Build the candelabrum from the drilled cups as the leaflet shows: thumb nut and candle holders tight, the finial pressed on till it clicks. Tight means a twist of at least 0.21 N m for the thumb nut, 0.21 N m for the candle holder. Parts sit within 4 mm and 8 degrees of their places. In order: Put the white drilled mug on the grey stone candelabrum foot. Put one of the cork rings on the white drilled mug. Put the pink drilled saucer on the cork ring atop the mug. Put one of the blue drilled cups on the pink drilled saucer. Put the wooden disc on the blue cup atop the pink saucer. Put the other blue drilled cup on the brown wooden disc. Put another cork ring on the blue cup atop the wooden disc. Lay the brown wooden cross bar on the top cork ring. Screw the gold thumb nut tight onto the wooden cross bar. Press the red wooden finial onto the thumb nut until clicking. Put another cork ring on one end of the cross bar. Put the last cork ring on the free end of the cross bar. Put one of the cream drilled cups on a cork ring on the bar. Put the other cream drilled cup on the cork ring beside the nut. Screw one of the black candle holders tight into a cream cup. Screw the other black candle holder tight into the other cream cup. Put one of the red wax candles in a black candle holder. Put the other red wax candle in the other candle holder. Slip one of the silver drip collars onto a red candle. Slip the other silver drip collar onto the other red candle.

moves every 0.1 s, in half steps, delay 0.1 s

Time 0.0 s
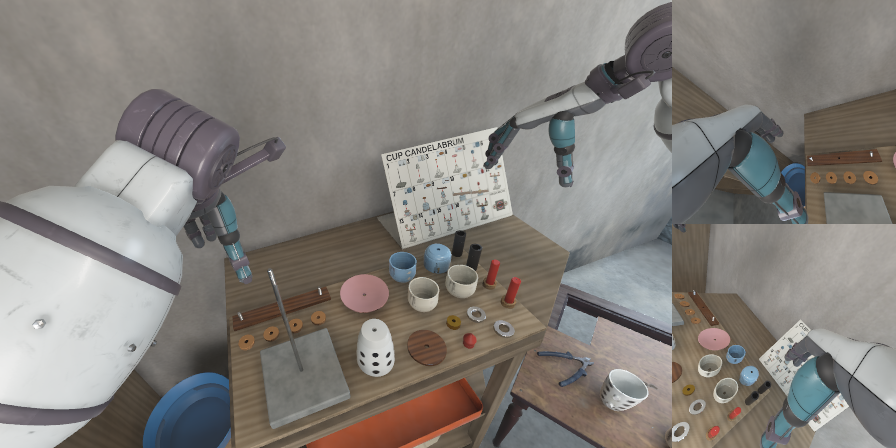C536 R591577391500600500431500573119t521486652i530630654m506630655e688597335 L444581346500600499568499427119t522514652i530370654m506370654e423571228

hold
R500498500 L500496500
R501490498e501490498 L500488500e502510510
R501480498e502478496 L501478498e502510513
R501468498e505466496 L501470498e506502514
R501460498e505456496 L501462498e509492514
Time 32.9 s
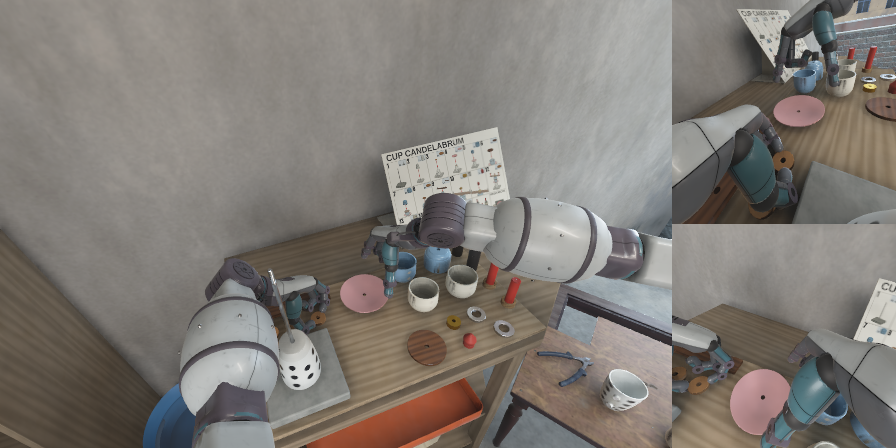C536 R514639388470595490469501595085t521486652i522630653m509555593e647598328 L473661368533592481451500413017t524469633i526417635m509446589e474592254

L500484500t500496498m500500496e488496493
L501474498t500498499i500504499m500500496
L498470499i500503500
L501476498t500499499m500499499
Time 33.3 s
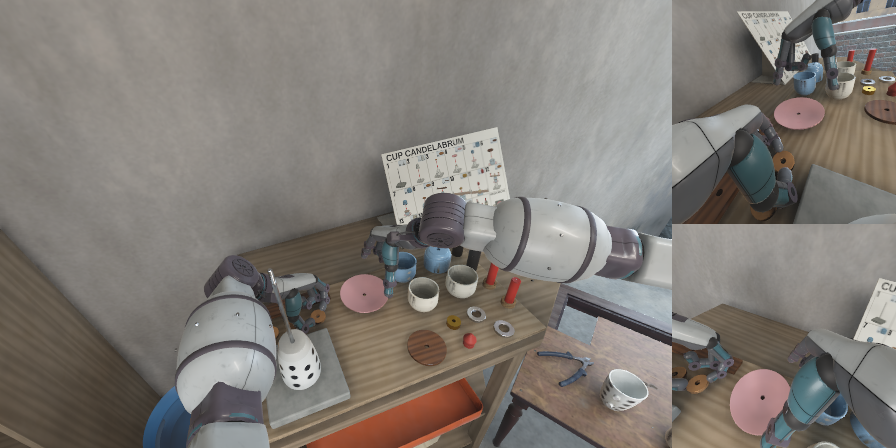C536 R514639388470595490469501595085t521486652i522630653m509555593e647598328 L473658368533592481451500413017t524469634i526417635m509446583e472592252

L502486501
Lm500499501
L500500500
hold
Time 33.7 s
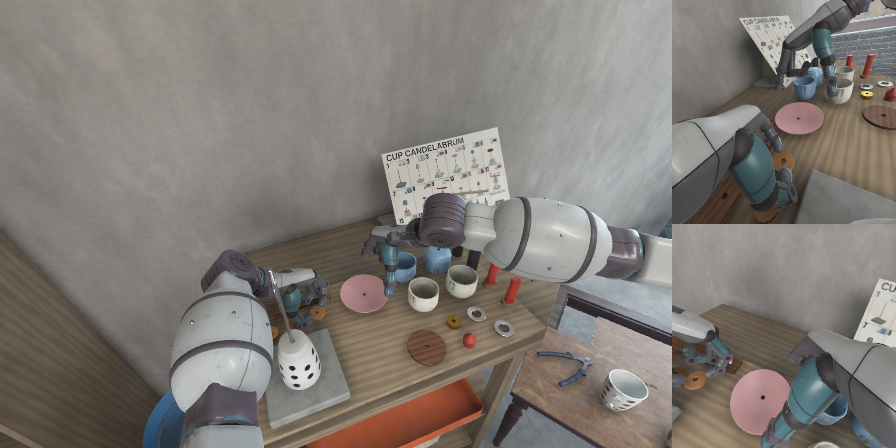C536 R514639388470595490469501595085t521486652i522630653m509555593e647598328 L474655368533592481451500413017t524469634i526418636m509445583e471592251

L498498499
L496486503500498500500
L493468505498496499500
L485440508498492499500
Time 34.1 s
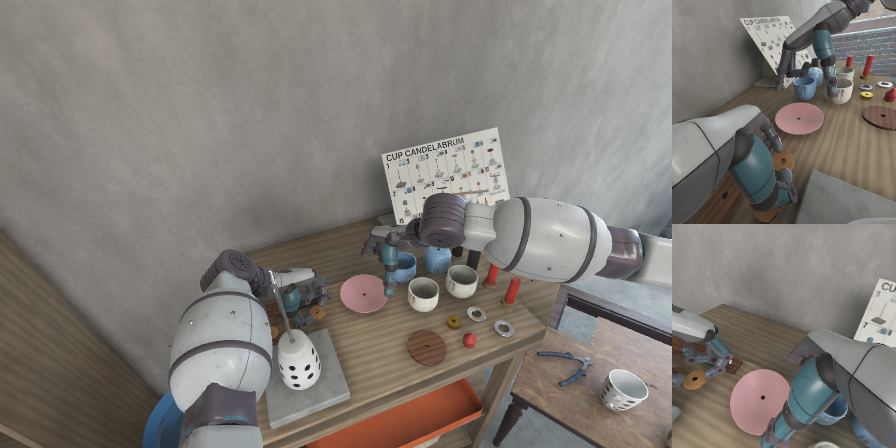C536 R514639388470595490469501595085t521486652i522630653m509555593e647598328 L473653368533592481451500413017t524469634i526418636m509445583e470591251

L478416511500490500500
L474400511499488502500
L476396512498488499500m500500501
L476398507498488499500t500498499
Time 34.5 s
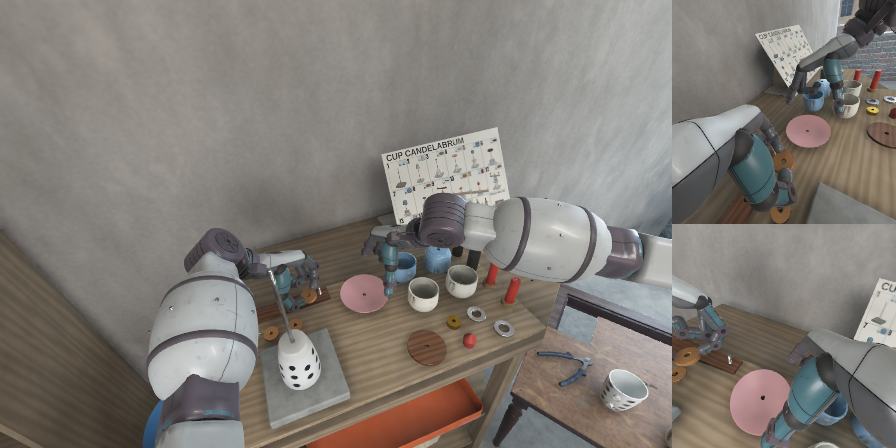C536 R514639388470595490469501595085t521486652i522630653m509555593e647598328 L469638370534592483457499410017t524469634i526418636m509445583e466588250

L478396504498488499500i501504498m500500499e466466491
L480396494497488501500t500499499i500503499m500500499
L482394483497486501500t500498498
L489398469498486499500i500504498m500500499
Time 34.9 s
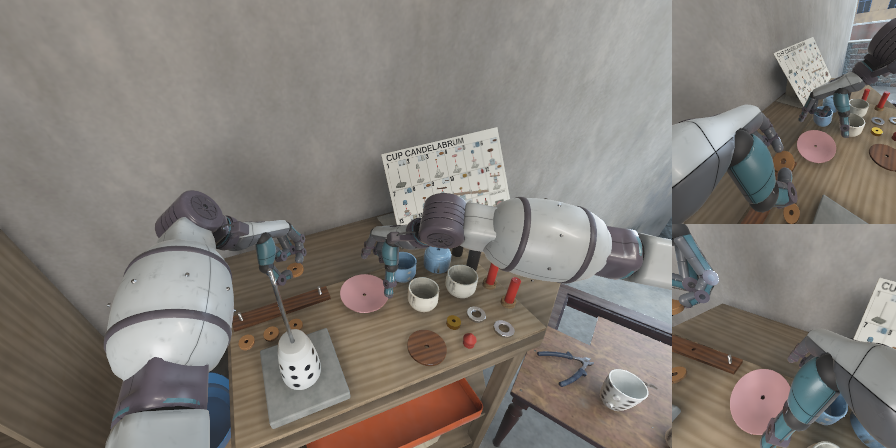C536 R514640388470595490469501595085t521486652i522630653m509555593e647598328 L465617371535592484465498406017t524469634i526418636m509445583e459582248

L494402456498486499500t500497498i501505498m500500498
L500408445498488499500t500496499m500500497
L504412437498488499500i501506498
L505418430498488499500t500496498m500499498
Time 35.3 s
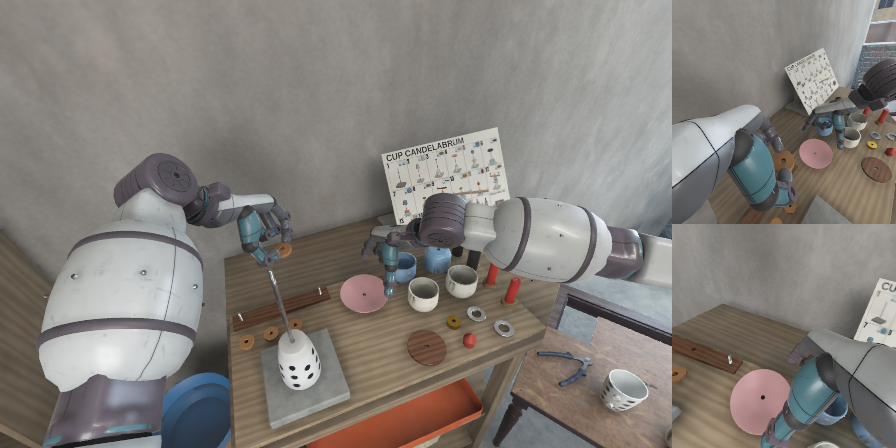C536 R514639388470595490469501595085t521486652i522630653m509555593e647598328 L463597363536592487475497403017t524469634i526417636m509445581e451581240

L507420427496488498500e458494446
L507420427496488498500
L509418428496488498500
L509420428496488498500
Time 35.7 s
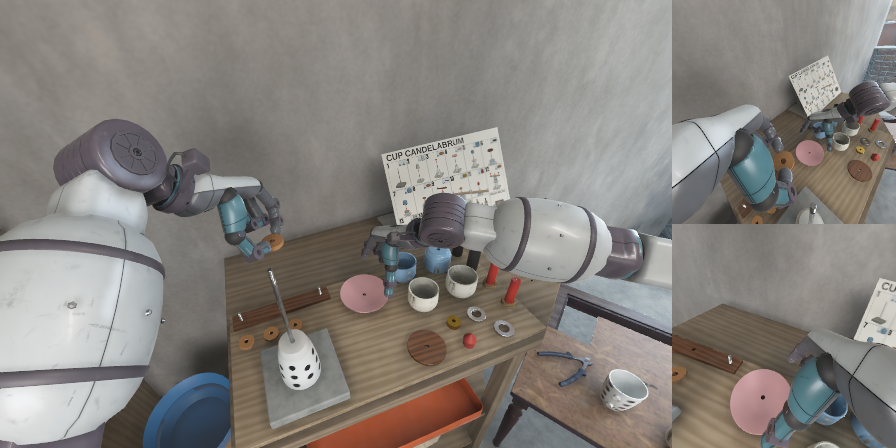C536 R514639388470595490469501595085t521486652i522630653m509555593e647598328 L465580349537592490484496401018t524469634i526418636m509444579e442580229

L508430430496490498500
L507480445496492498500
L504536463498494499500
L500562482498496499500
